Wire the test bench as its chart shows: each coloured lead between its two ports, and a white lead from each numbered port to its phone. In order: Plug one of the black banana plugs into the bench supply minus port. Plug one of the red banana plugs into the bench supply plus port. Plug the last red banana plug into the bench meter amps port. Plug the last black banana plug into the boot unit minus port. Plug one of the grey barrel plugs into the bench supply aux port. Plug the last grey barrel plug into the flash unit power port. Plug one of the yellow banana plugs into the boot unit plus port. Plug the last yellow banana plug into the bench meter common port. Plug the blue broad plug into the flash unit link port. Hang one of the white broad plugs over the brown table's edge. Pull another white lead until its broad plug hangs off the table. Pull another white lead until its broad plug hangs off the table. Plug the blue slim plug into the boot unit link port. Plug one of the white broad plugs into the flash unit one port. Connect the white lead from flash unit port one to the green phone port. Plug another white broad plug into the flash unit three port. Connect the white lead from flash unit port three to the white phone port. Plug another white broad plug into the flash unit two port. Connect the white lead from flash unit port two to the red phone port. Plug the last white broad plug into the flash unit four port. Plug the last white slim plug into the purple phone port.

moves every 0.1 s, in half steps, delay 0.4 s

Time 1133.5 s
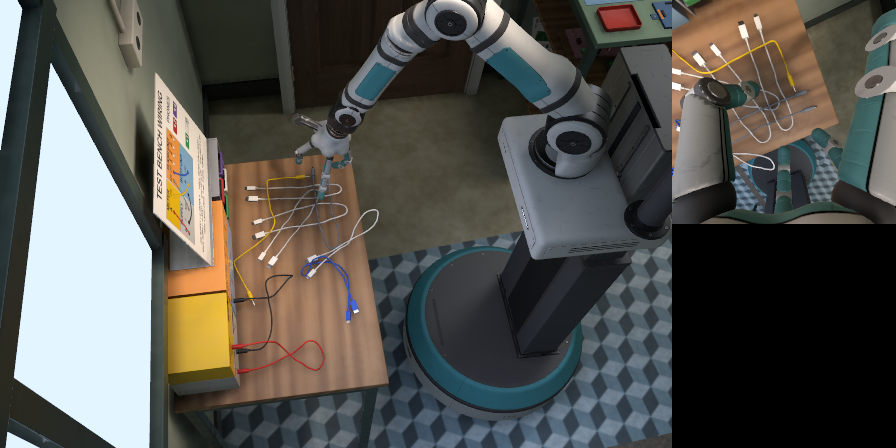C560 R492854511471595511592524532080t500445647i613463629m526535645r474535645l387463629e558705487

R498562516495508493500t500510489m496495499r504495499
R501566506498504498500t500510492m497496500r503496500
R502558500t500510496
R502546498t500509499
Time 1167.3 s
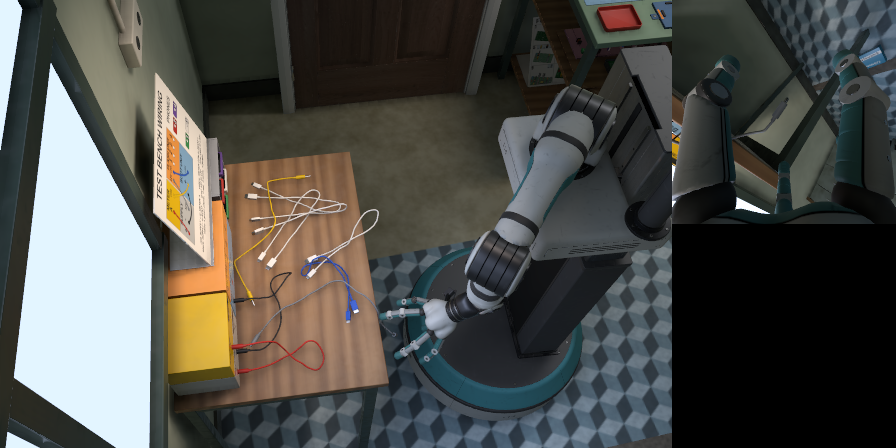C560 R549910408430571492511500401158t500412648i586472646m551570648r449570648l414472647e576768389

hold
hold
hold
Rl499499500
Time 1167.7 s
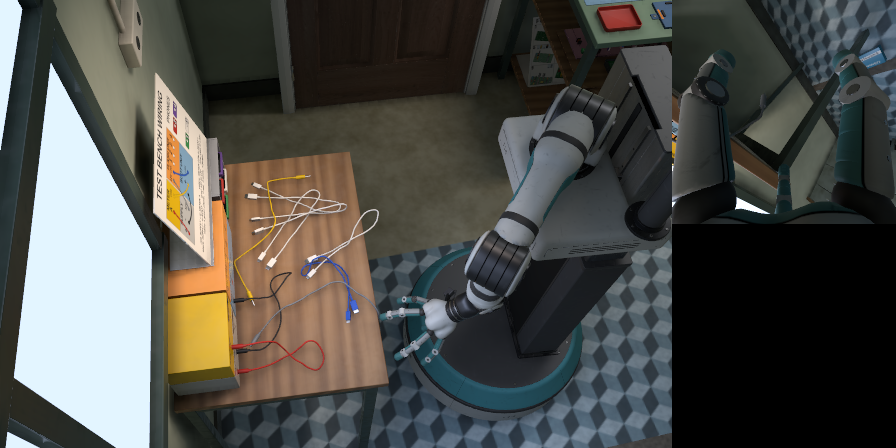C560 R549910408430571492512500401158t500410646i586472646m553573647r447573647l415473647e576768389

hold
hold
Rl499500499
hold
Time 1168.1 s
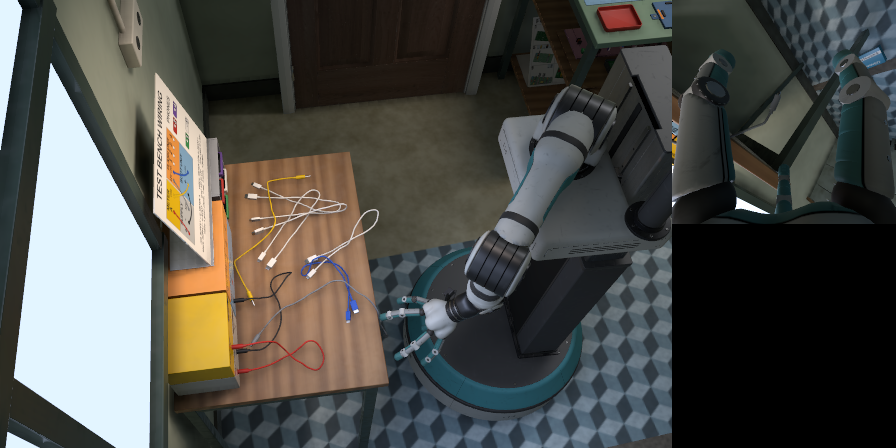C560 R549910408430571492512500401158t500410646i586472646m553573647r447573647l415473647e576768389

hold
Rl499500500
hold
hold
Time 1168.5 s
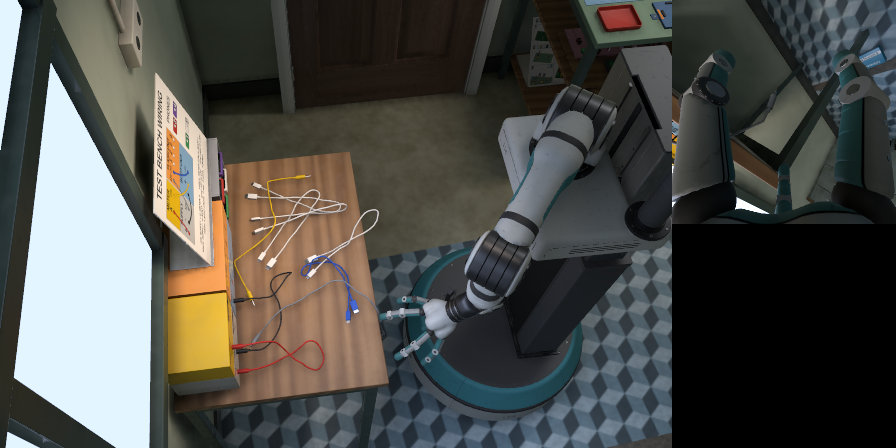C560 R549910408430571492512500401158t500410646i586472646m553573647r447573647l415472647e576768389

hold
hold
hold
Rt500503500i497501500m499498500r501498500l502501500
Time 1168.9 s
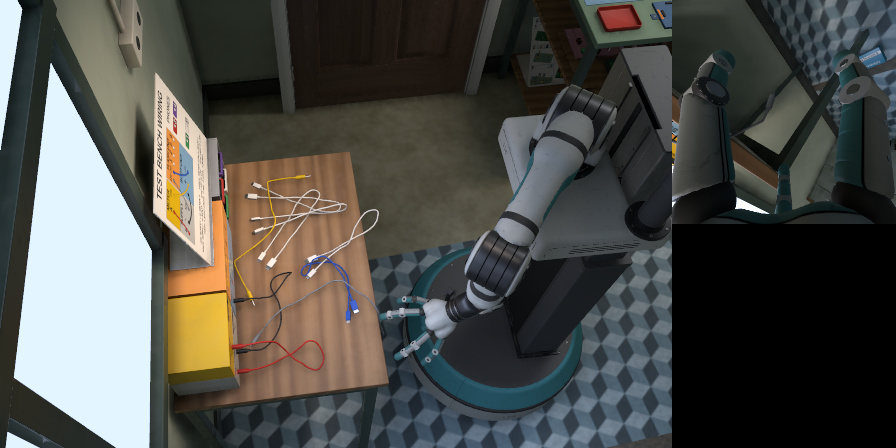C560 R549910408430571492512500401158t500410646i586472646m553573647r447573647l414472647e576768389

Rt500506500i494502500m496495500r503495500l506502500
Rt500509500i491503500m495493500r505493500l509503500
Rt500510500i490503500m494492500r506492500l510503500
Rt500510500i490503500m494492500r506492500l510503500
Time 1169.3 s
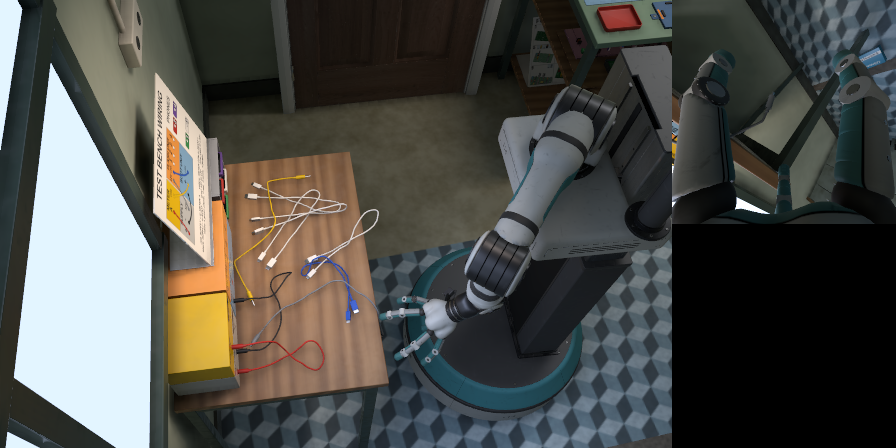C560 R549910408430571492512500401158t500410646i586472646m553573647r447573647l414472647e576768389

Rt500507500i490503500m493491500r506492500l510503500
Rt500506500i490504500m494491500r506492500l510503500
Rt500505500i489504500m494491500r506492500l510503500
Rt500506500i489504500m494491500r506492500l510503500
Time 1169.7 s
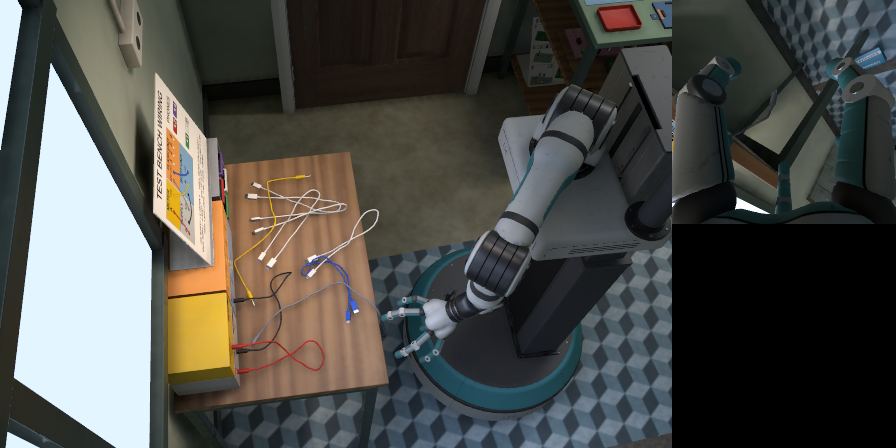C560 R549910408430571492511500401146t500419647i576475647m548565647r452565647l423475647e576768389

Rt500507500i489503500m493491500r506492500l510503500
Rt500508500i489503500m493491500r506491500l510504500
Rt500509500i489504500m493491500r506491500l511504500
Rt500509500i489504500m493491500r507491500l511504500
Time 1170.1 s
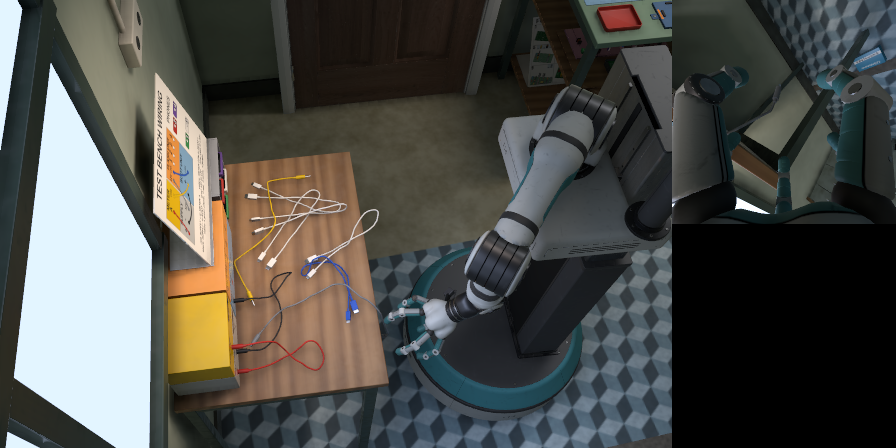C560 R549910408430571492512500401121t500429647i563480647m539554647r460555647l436479647e576768389

Rt500509500i489504500m493491500r507491500l511504500
Rt500508500i488504500m493490500r507490500l511503500
Rt500509500i488504500m493490500r507490500l511504500
Rt500510500i488504500m493490500r507490500l512504500
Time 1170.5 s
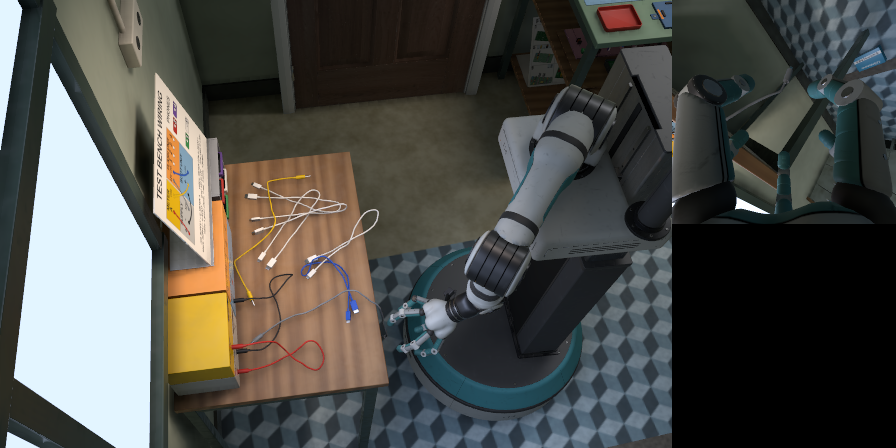C560 R549910408430571492512500401098t500439647i550484647m532543647r467545647l448483647e576768389

Rt500511500i488504500m493490500r507490500l512504500
Rt500511500i494502500m496495500r507490500l511503500
Rt500511499i494502499m496495499r504495499l506502499
Rt500511499m497496499r503496499l504501499
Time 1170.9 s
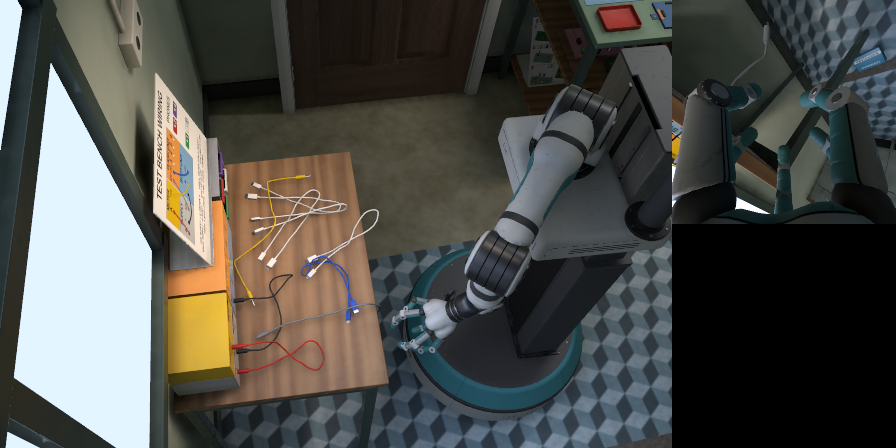C560 R549910408430571492512500401076t500448647i539488647m525534647r474535647l459487647e576768389

Rt500511500i498501500
Rt500503499i493502497m495494497r505493497l508503497
Rt500499500i500499500m500500501r501500500l501500500
Rt500501500i501500500m500500501r500500501
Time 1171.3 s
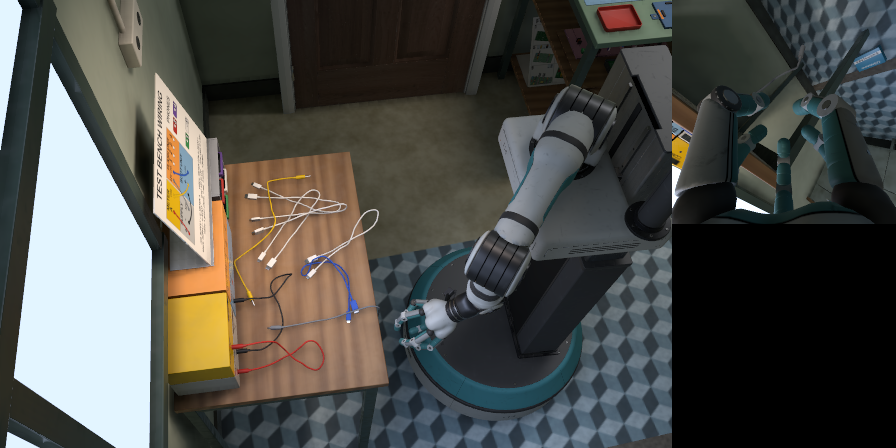C560 R549910408430571492512500401052t500461647i529491647m519526647r482525647l472491647e576768389

Rt500503500i498501500m499498500r501499500l502500500
Rt500512496i485505493m491487492r509487493l515505493
Rt500500501i501500501m501501500r499500500l499500501
Rt500500501i505498502r497504502l495499502
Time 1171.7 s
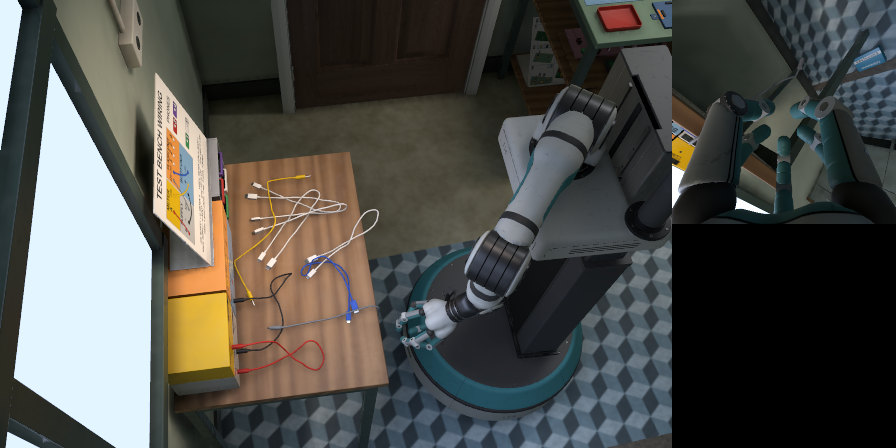C560 R549910408430571492512500401040t500468646i524492645m515521646r485521645l476492645e576768389

Ri509497504r495508504
hold
hold
hold
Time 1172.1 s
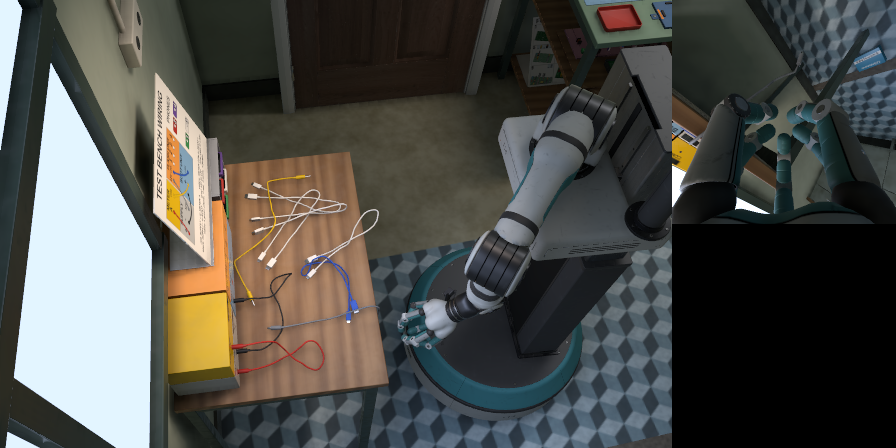C560 R549910408430571492512500401025t500476644i517495643m511515642r489515643l483494643e576768389

hold
hold
hold
hold
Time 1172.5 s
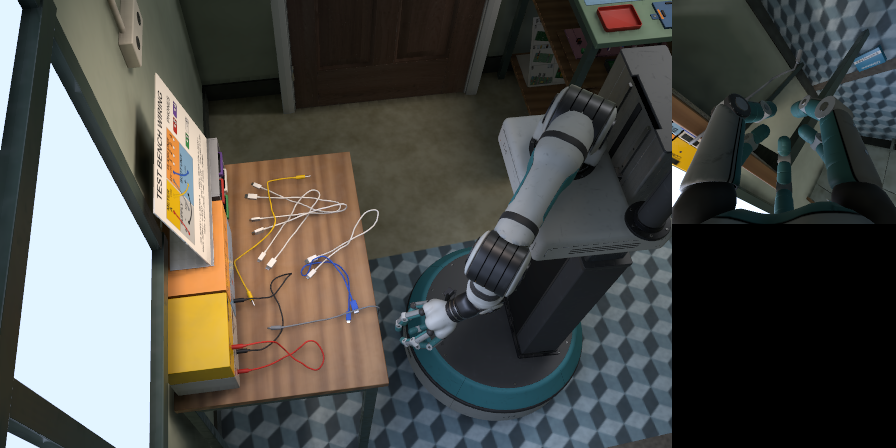C560 R549910408430571492512500401039t500472646i526492646m516522646r484522647l474492647e576768389

hold
hold
hold
hold
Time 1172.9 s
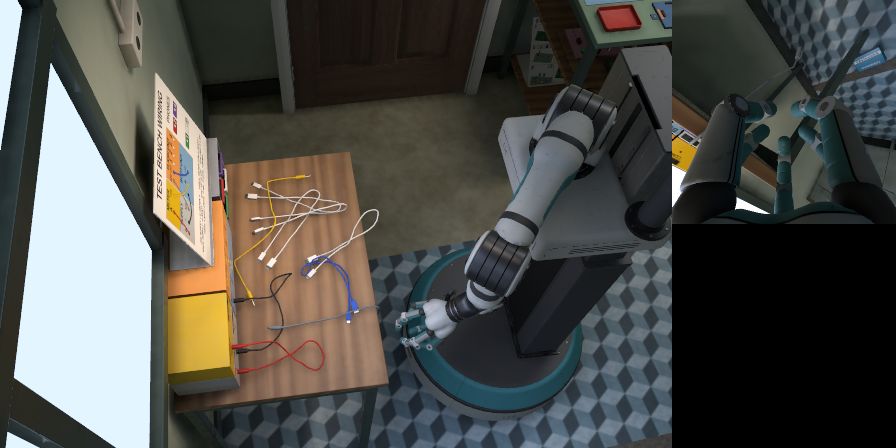C560 R549910408430571492512500401039t500472646i526492646m516522646r484522647l474492647e576768389

hold
hold
hold
hold
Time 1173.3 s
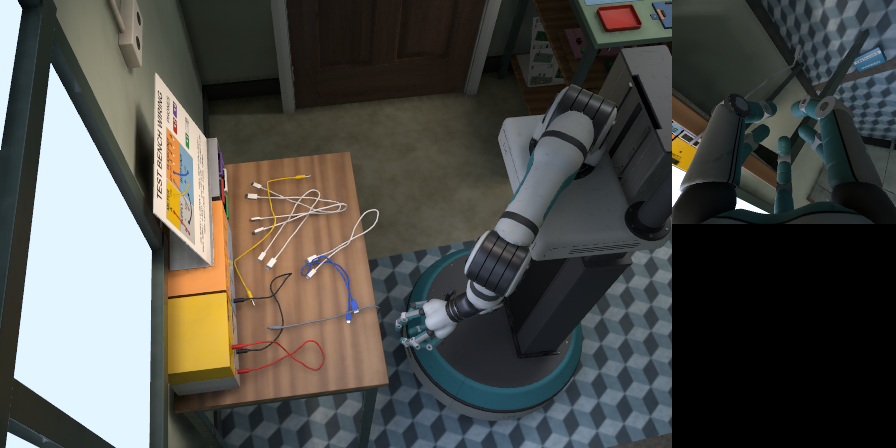C560 R549910408430571492512500401039t500472646i526492646m516522646r484522647l474492647e576768389

hold
hold
hold
hold
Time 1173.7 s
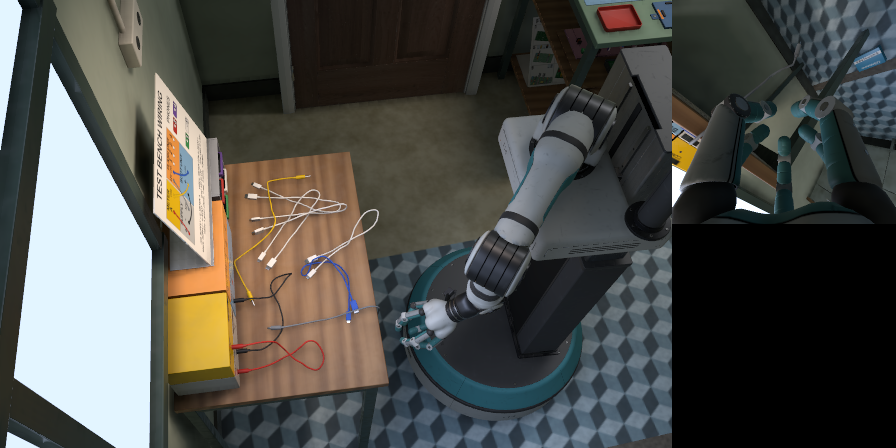C560 R549910408430571492512500401039t500472646i526492646m516522646r484522647l474492647e576768389

hold
hold
hold
hold
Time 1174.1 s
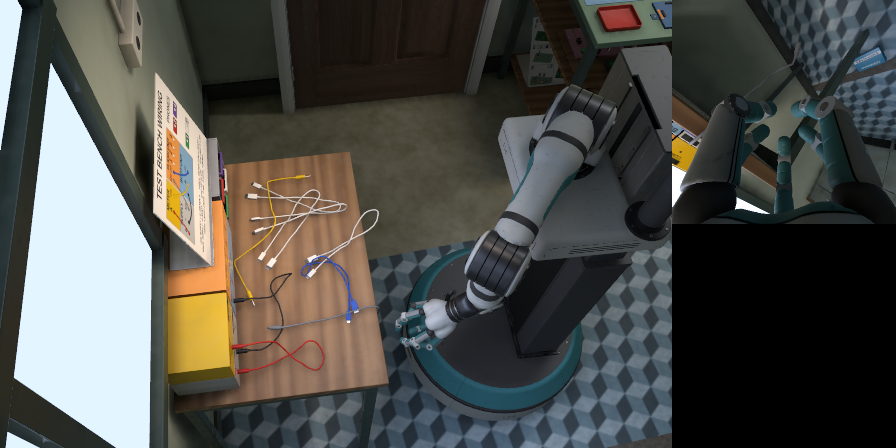C560 R549910408430571492512500401039t500472646i526492646m516522646r484522647l474492647e576768389

hold
hold
hold
hold
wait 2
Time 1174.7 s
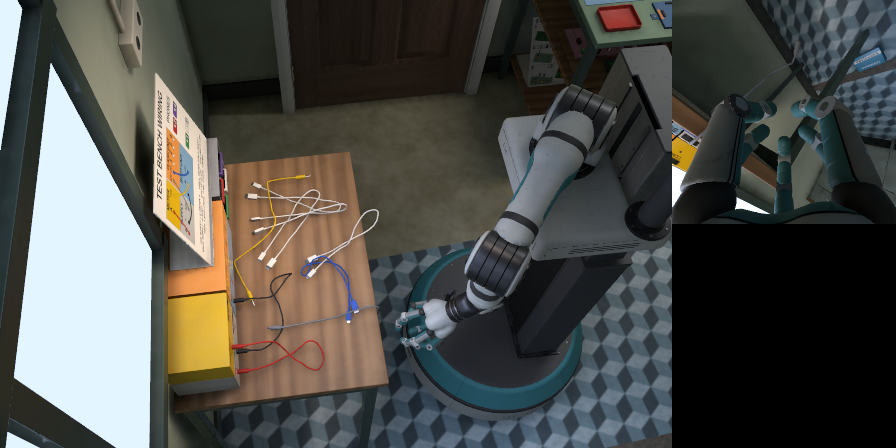C560 R549910408430571492512500401039t500472646i526492646m516522646r484522647l474492647e576768389

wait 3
R500498502502498502500
R497496506503490504500
R494494513507478509500
R489490525510464515500
R482490528512460520500
R477500519508468517500
R477510509502482512500
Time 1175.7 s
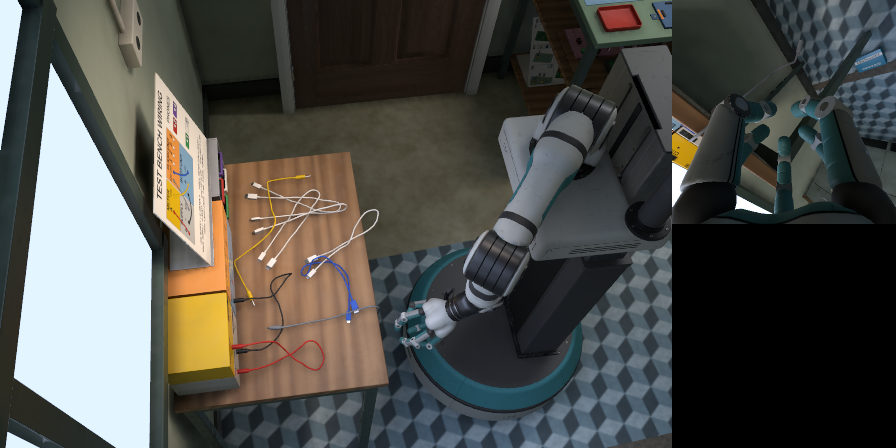C560 R548909409428569488520503402040t500472646i526492647m516522646r484523647l474492647e574770391

R474518501501492506500
R472524495500498502500
R472526495
R474524495
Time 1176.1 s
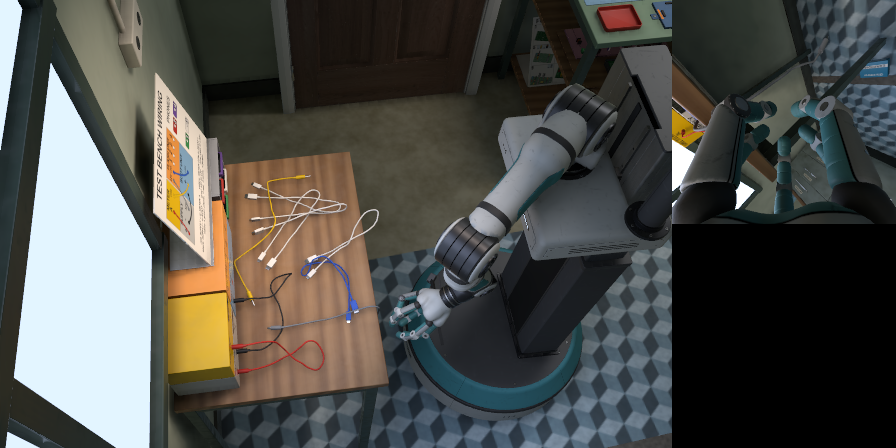C560 R544909413425562476539512409040t500472646i526492647m516522646r484523647l474492647e565775400

R476520495
R484516498
R492506499
hold
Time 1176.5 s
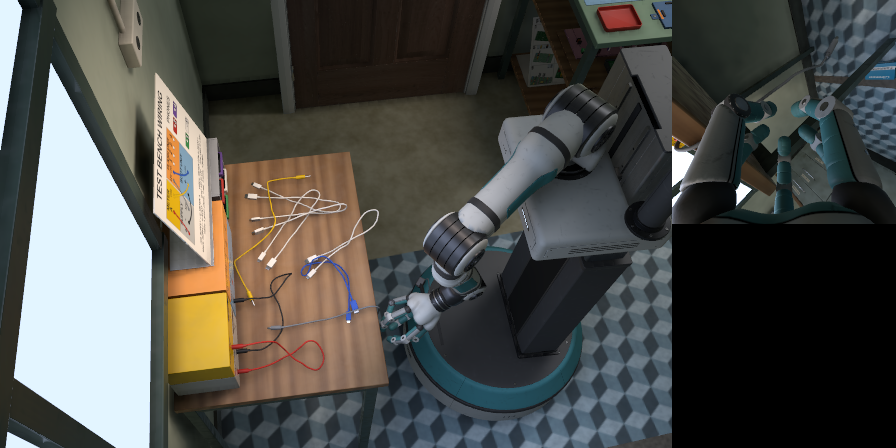C560 R537915411424560474541513410040t500472646i526492647m516522646r484523647l474492647e560780406

R502498500500498500500
R502498502
hold
hold
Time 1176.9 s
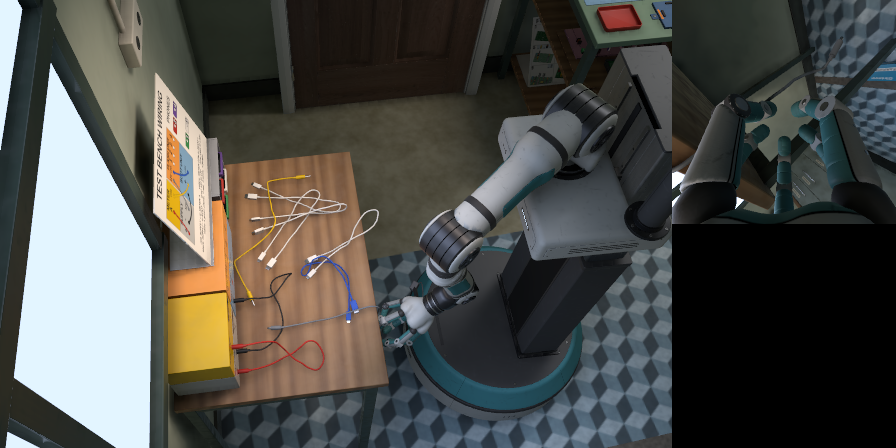C560 R534917410424560475541513410040t500472646i526492647m516522646r484523647l474492647e559782408

R515500508497506496500
R532504516493512489500
R561508528489520478500
R576514540483532472500
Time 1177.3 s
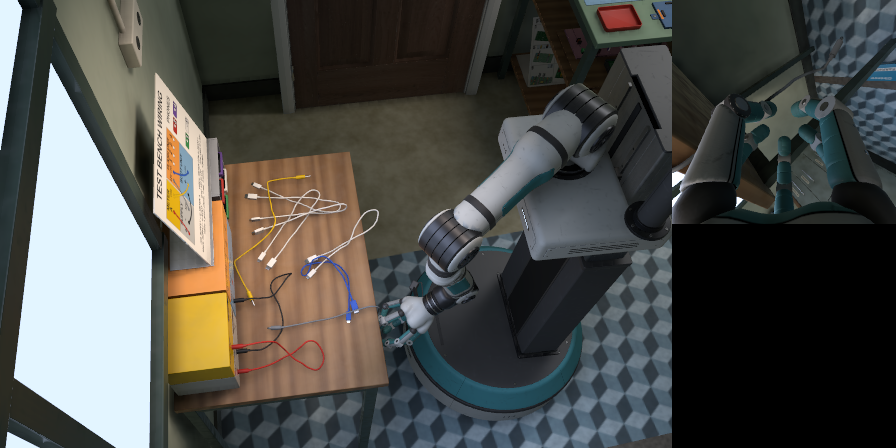C560 R534917410425560474542513410040t500472646i526492647m516522646r484523647l474492647e559782408

R549518544473550474500
R509520543468564482500
R490514533473554489500
R488508519482534496500
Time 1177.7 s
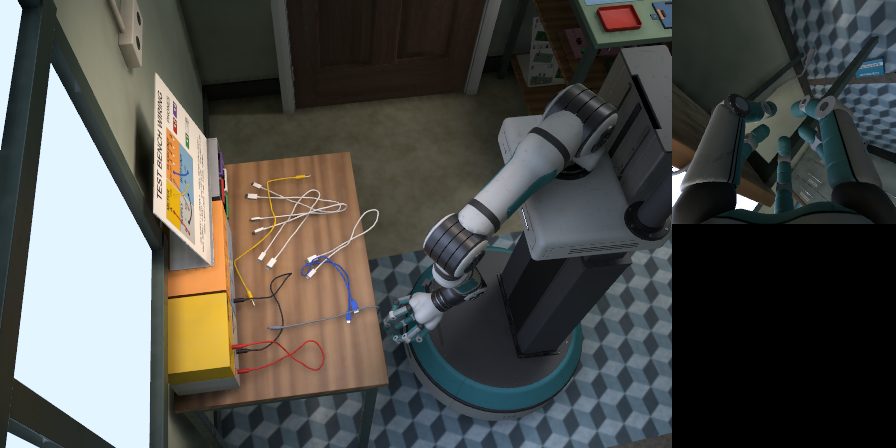C560 R546920416431569480528500404040t500472646i526492647m516522646r484523647l474492647e562781404

R493504509492516499500
hold
hold
R500498500500500500500
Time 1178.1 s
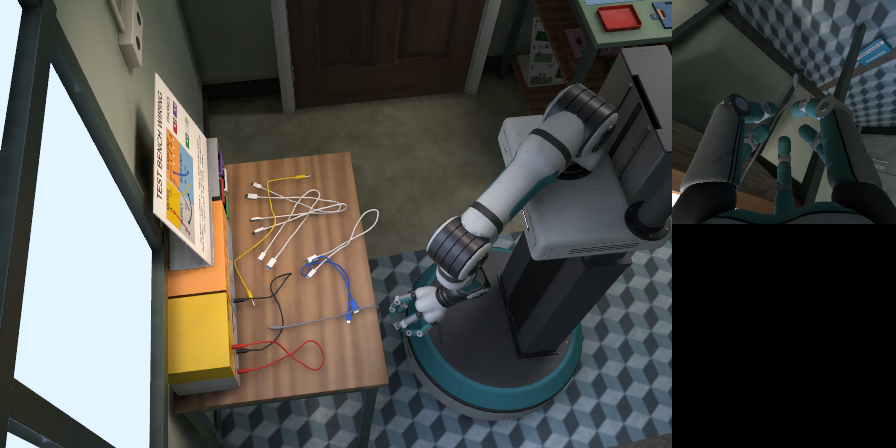C560 R546923423432573492490480403040t500472646i526492647m516522646r484523647l474492647e562782405

hold
R502508502e500510500
R502524502e500526500
R502540502e502540500
R502546502e504546500
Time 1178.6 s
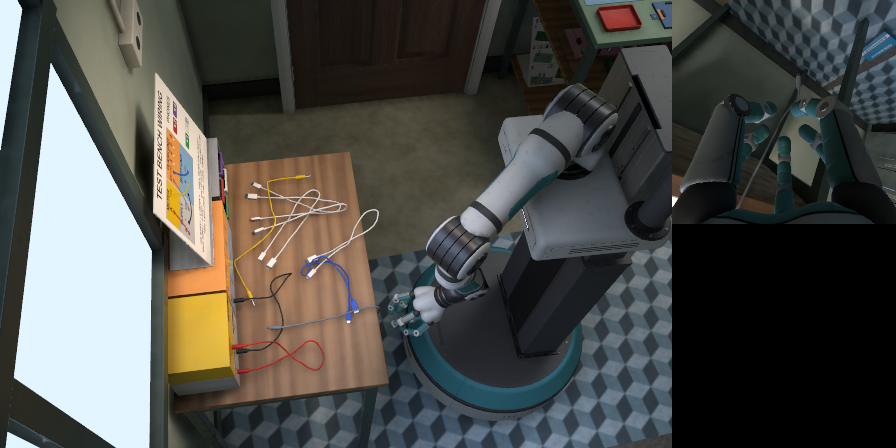C560 R545923424432573493488479403040t500472646i526492647m516522646r484523647l474492647e562782405

R502540502e502542500
R500534500e500536498
R500524500e499526496
hold
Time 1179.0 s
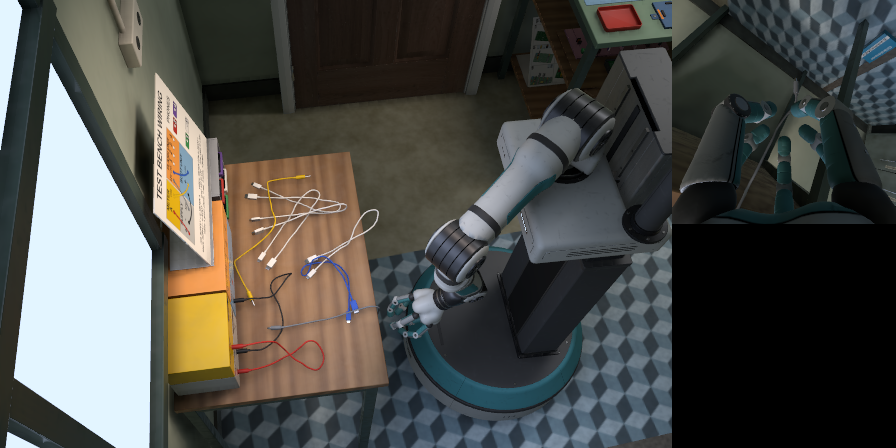C560 R545929424432573493488479403040t500472646i526492647m516522646r484523647l474492647e562787405

hold
hold
hold
R502500502
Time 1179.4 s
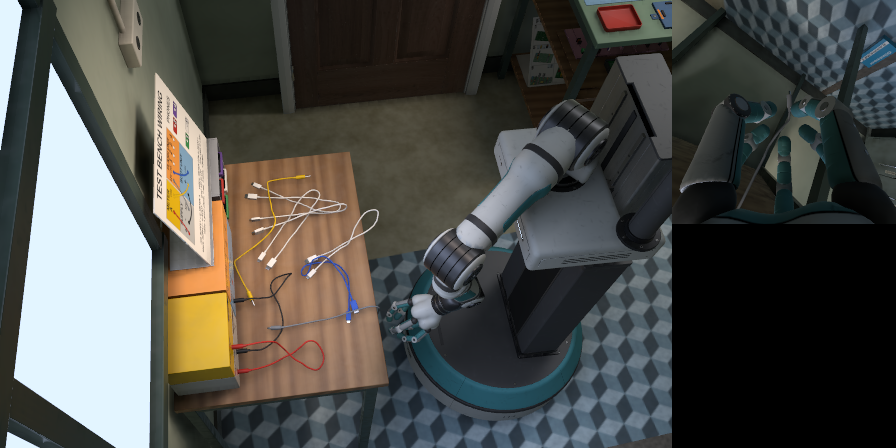C560 R545937424432573493488479403040t500472646i526492647m516522646r484523647l474492647e562796405

R500502500502498500500
R491508493510492499500
R480516485522486499500
R465526473534478498500
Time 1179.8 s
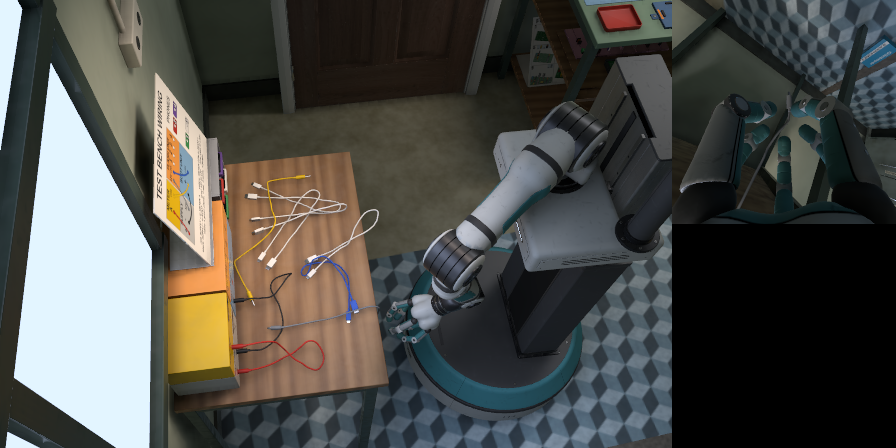C560 R545937424432573493488479403040t500472646i526492647m516522646r484523647l474492647e562796405

R458532469541474497500
R463528473535480496500
R476518481523486495500
R489506491510494497500
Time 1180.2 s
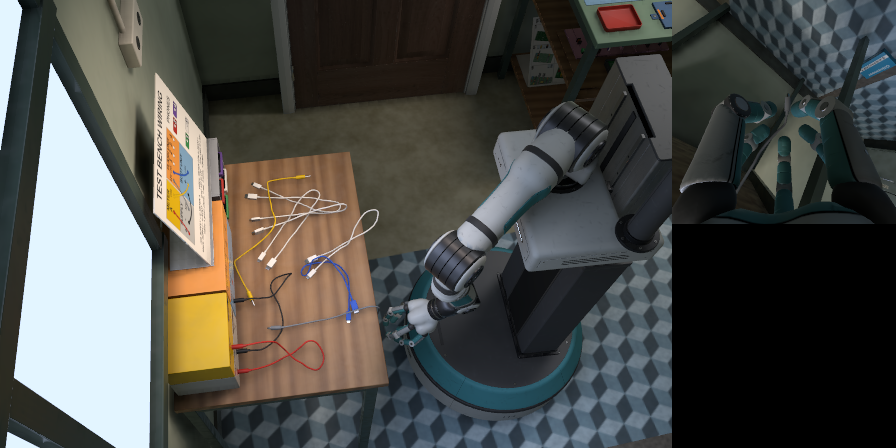C560 R542940421433574496496491401040t500472646i526492647m516522646r484523647l474492647e563796404

hold
R502498500500500500500
hold
R500498502
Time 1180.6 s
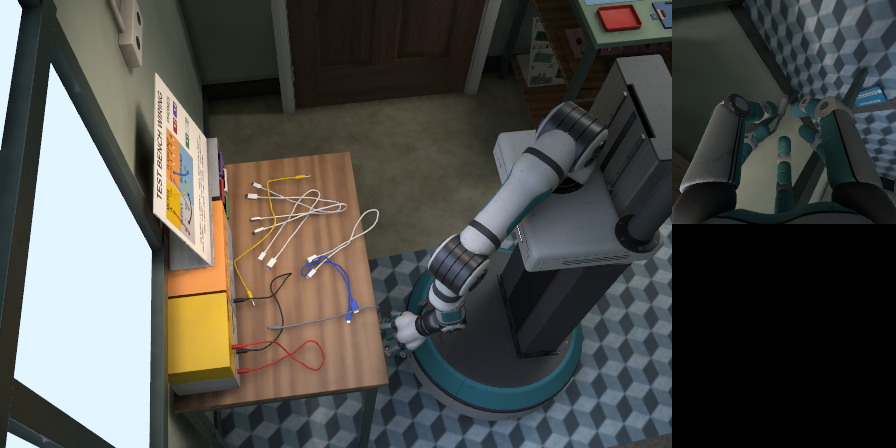C560 R535946416435576504510513401040t500472646i526492647m516522646r484523647l474492647e565797403

hold
hold
hold
R502498500502500500500i501500500r499500500
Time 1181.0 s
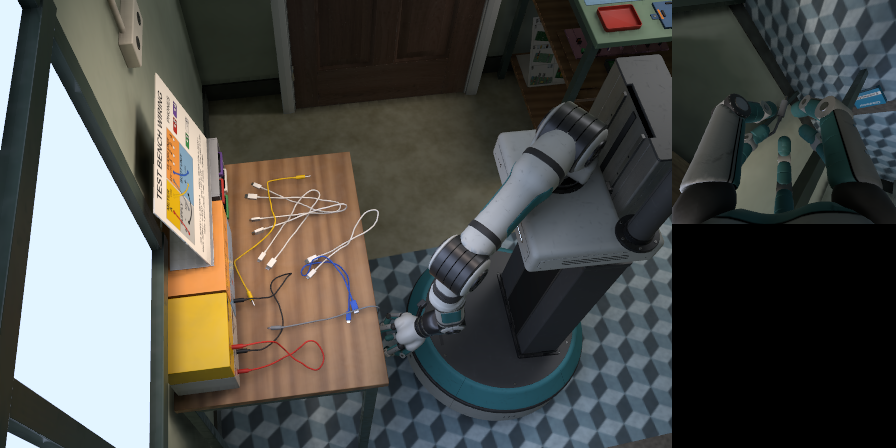C560 R535946416435576504510514401040t500472646i526492647m516522646r484523647l474492647e565797402

R506496499508498501500t500497500i504499500m502503500r498502500l497499500
R509494495514496500500
R517490492526496499500r498502500
R522488487536498498500
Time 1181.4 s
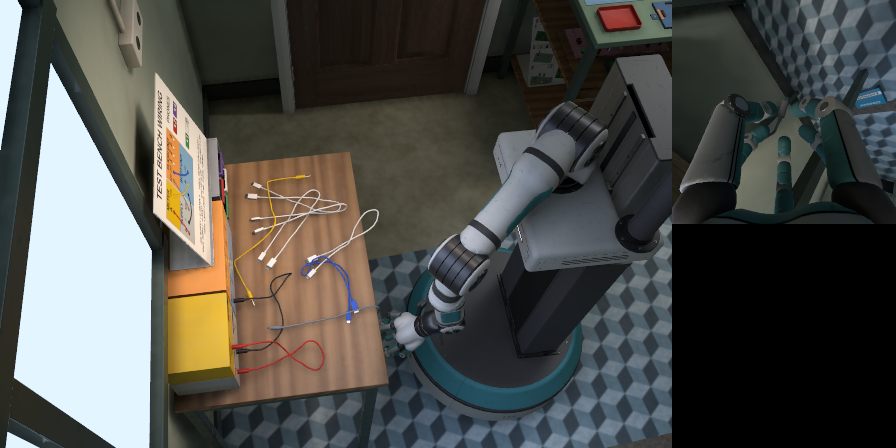C560 R535945416435576504510514401040t500472646i526492647m516522646r484523647l474492647e565797403

R516484482537504495500
R504482480529510492500
R490486487517512492500
R478492497509510495500
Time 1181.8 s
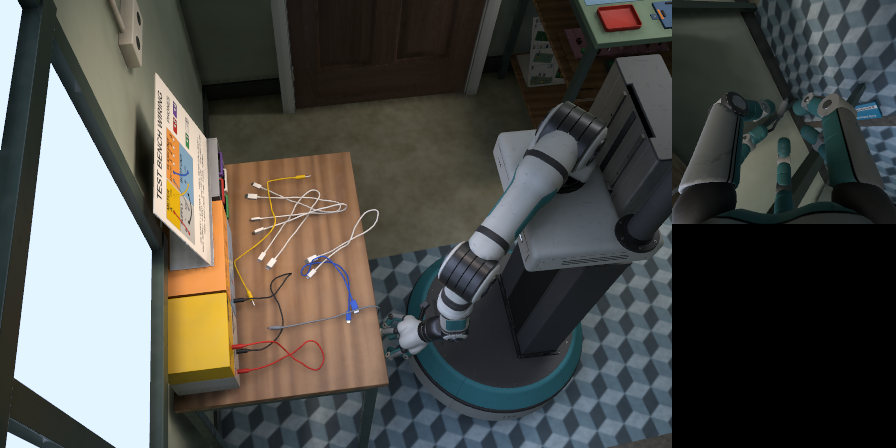C560 R537944415435575514512529405045t500469646i529491647m518525647r482524647l471491647e569796398

R470496510504506497500
R468498516
R470500516
R476500513
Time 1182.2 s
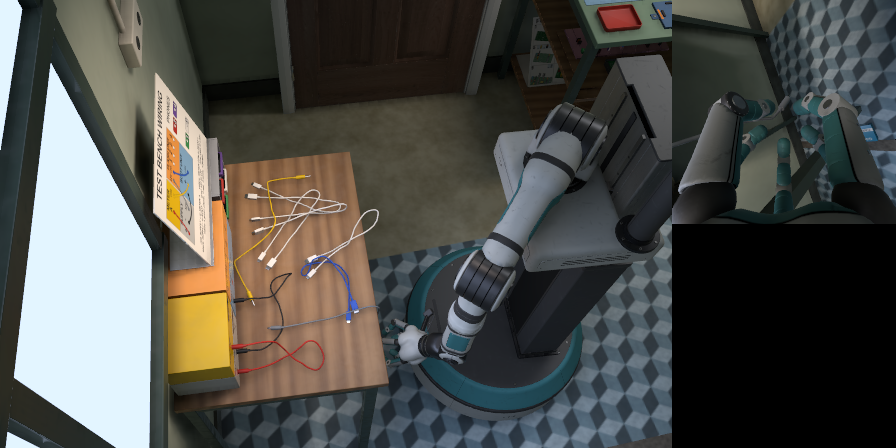C560 R537941412440573532508546411046t500469646i530491647m518525647r482525647l471491647e575793393

R489500509
hold
R502498502
hold
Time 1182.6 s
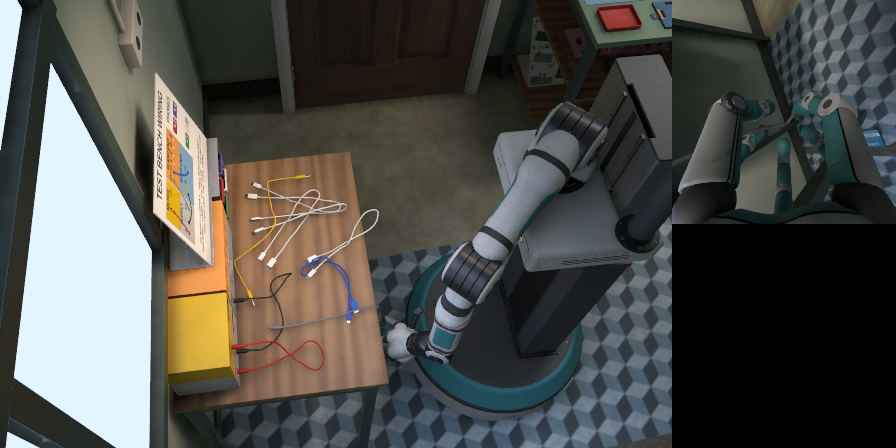C560 R530941415442574534507546412046t500469646i530491647m518525647r482525647l471491647e570793396

hold
R500510504t500503500i497501500m498497500r502498500l503501500
R499522506t500505498i493502497m496494497r505494497l508502497
R499532508t500501500i499500500m500499500r501499500l502500500
R499534506500500502500t500501500i497501499m499498499r502498499l503501499
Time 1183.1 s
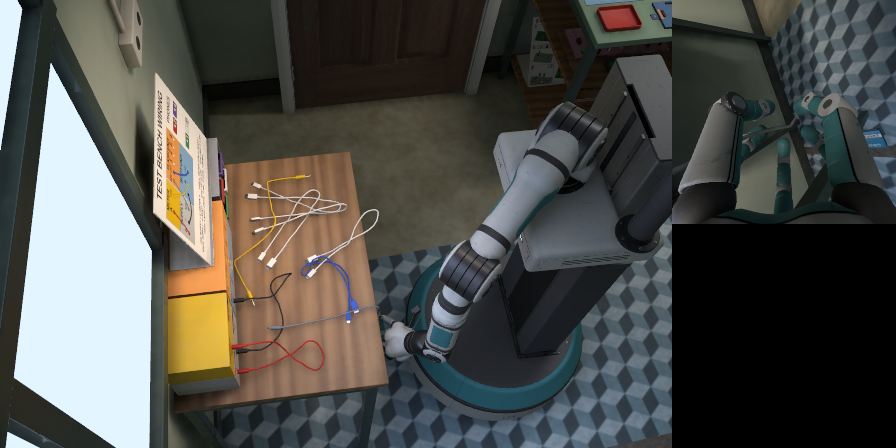C560 R530942415441574534507546412046t500469646i530491647m518525647r482525647l471491647e569794397

R499532506t500507498i490503496m494491496r506491496l510503496
R499526506t500500501i501500501m500501501r499501501l499500501
R500516504t500502500i498500500m499499500r501498500l502501500
Rt500496502i505498503m503505503r496505503l493498503
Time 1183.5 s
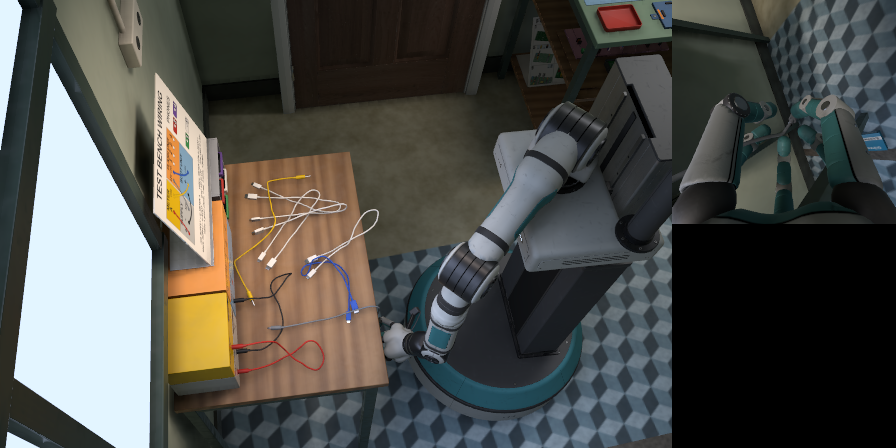C560 R529947416441574534507546412039t500472646i526492645m516522645r484522646l475492646e569798399

hold
hold
hold
R505496505t500504500i497501500m498497500r502497500l504501500
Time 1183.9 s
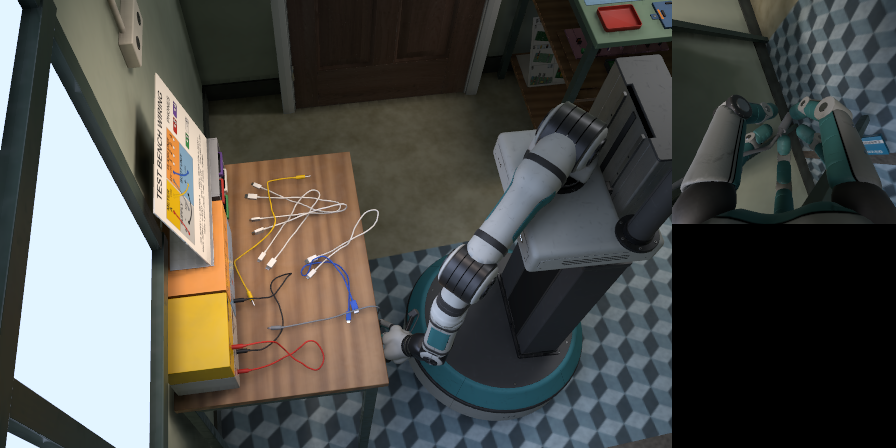C560 R529952417441573534507546412034t500474646i523492645m515520645r486519645l478493646e570805401

R507496505t500506500i495502500m497496500r503496500l505502500
Rm497496500l505502500
Rt500506500i495502500m497496500r503496500l506502500
R502498502t500505500i495502500m497496500r503496500l506502500
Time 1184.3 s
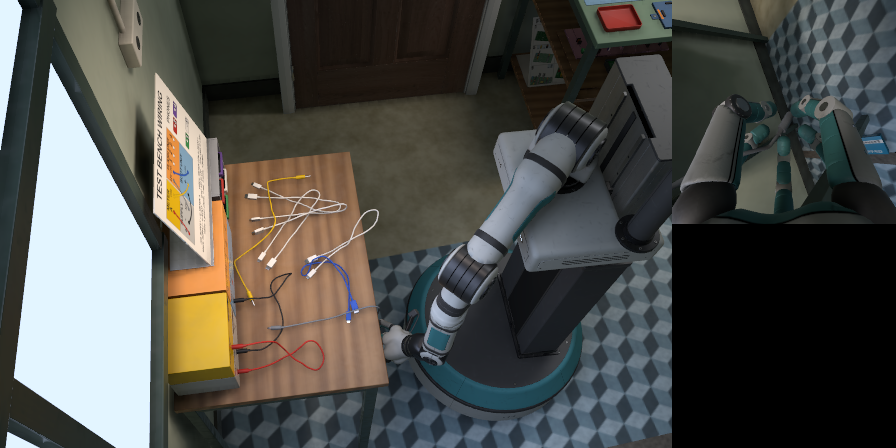C560 R529952417441573534507546412039t500472647i526492647m516522647r484522647l474492647e570805401

Rt500505500i495501500m497496500r503496500l506502500
Rt500506500i495501500m497496500r504495500l506502500
Rt500506500i495502500m497495500r504495500l506502500
Rt500506500i495502500m497495500r504495500l506502500
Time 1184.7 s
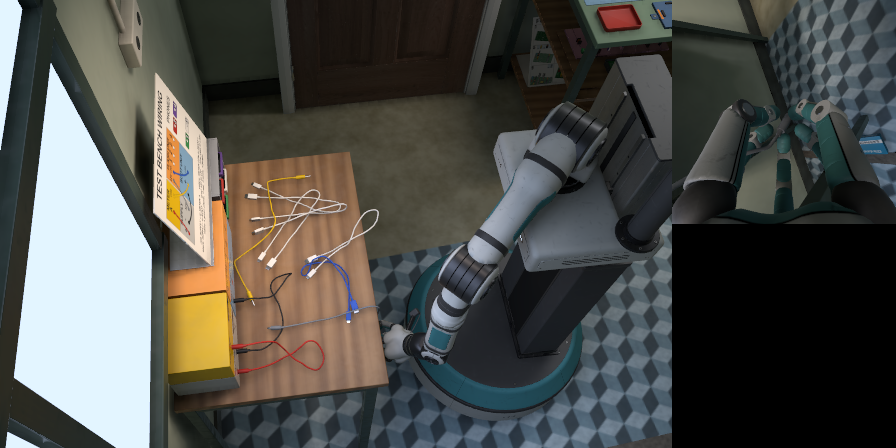C560 R530952417441573534507546412027t500480647i520494647m513518647r487518647l480494647e570804401

Rt500506499i495502499m497495499r504495499l506502499
Rt500506499i494502499m496495499r504495499l507502499
Rt500501499i498501499m499499499r501498499l504501499
Rt500505497i492502495m495493495r505493495l509503495
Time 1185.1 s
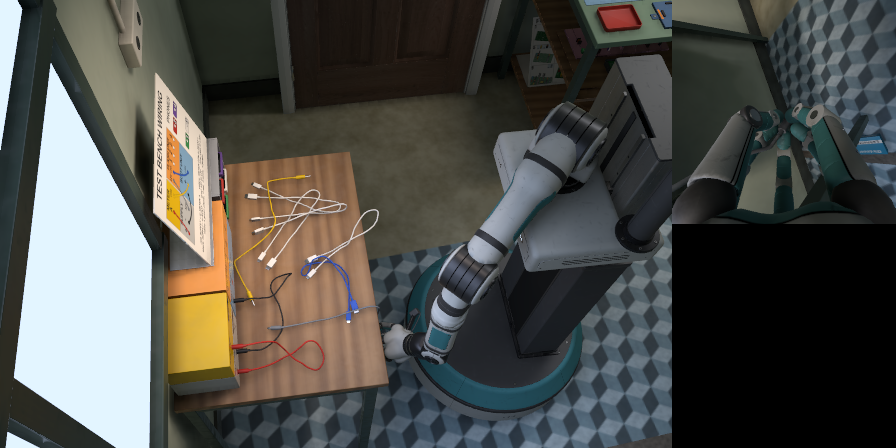C560 R530952417441573534507546412013t500487647i514496647m509512647r491512647l487496648e570804401

Rt500510493i485504490m491487490r509487490l515505489
Rt500514491i481506487m488484487r511484487l519506486
Rt500513492i482506488m488485488
Ri483506489r510485489l516505489
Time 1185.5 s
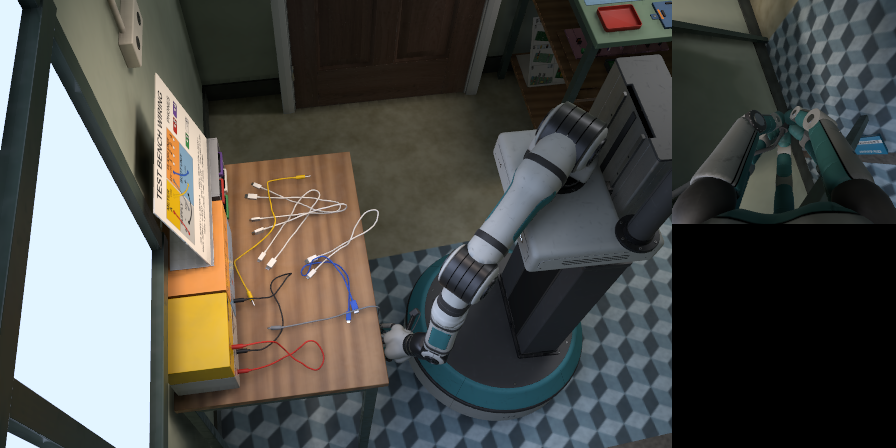C560 R530952417441573534507546412009t500489647i512496647m508511647r493510647l490497648e570804401

hold
R506496501
R514494502500502500500
R524488505
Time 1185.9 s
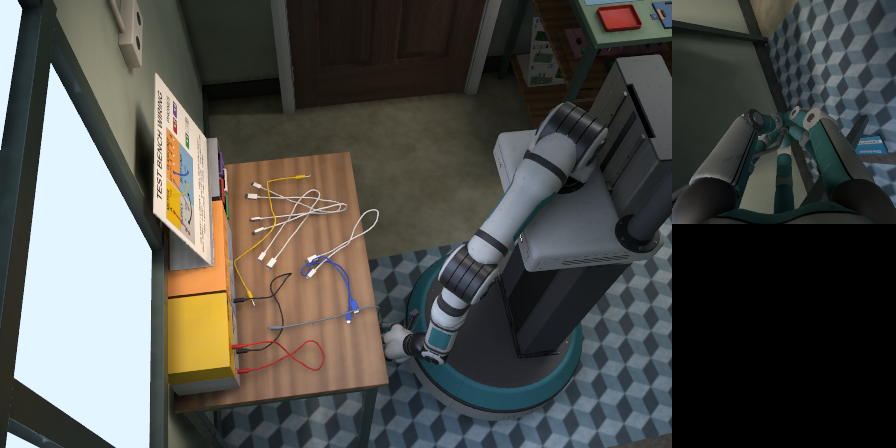C560 R530952417441573534507546412006t500491646i511496646m508510646r494509646l491497646e570804401

R535484506
R536482504
R528486503
R518492502
hold
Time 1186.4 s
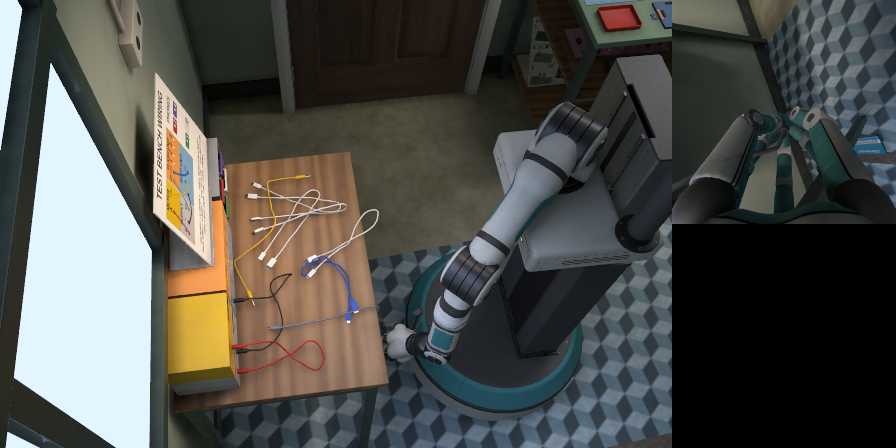C560 R533950418441573534506546412006t500491646i511496646m508510646r494509646l491497646e572802398

Ri483507489m489484489
hold
hold
R500492502
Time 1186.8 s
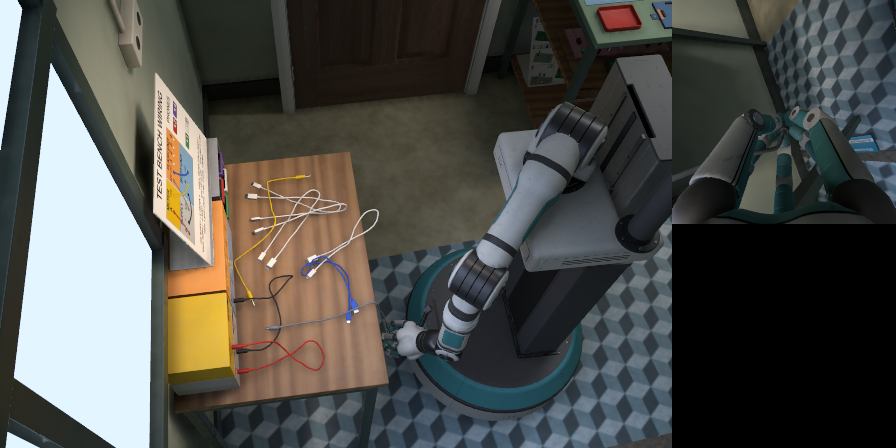C560 R539948418441573534506546412006t500491646i511496646m508510646r494509646l491497646e574800396

R500480502e500482498
R502464502e500466498
R502452502e500456498
R502450502e500452498
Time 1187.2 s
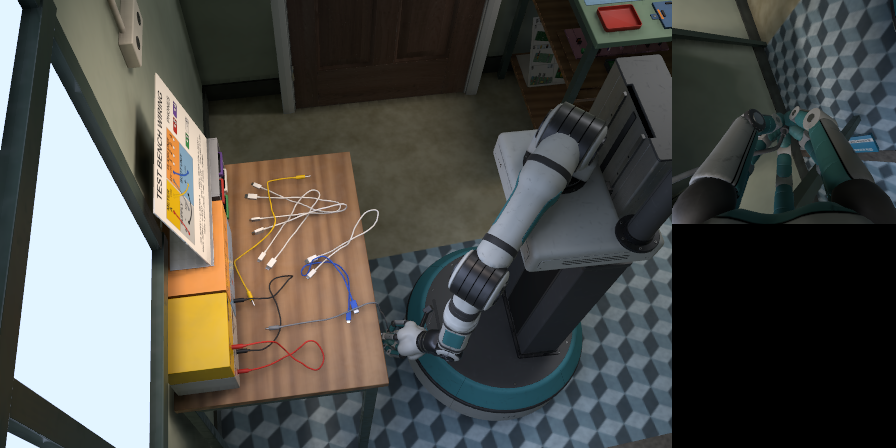C560 R539948418441573534506546412006t500491646i511496646m508510647r494509646l491497646e574800396

R502454502e500458500
R502466500e504470502
R500484500
Rt501512493i483508488m489484487r509486490l516505490
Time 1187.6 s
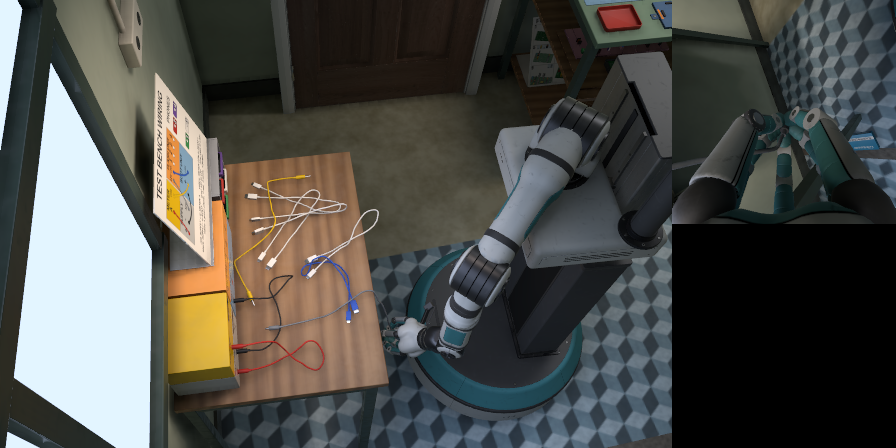C560 R539941418441573534506546412006t500491646i511496646m508510647r494509646l491497646e574793395

hold
hold
hold
R502482502496502500500
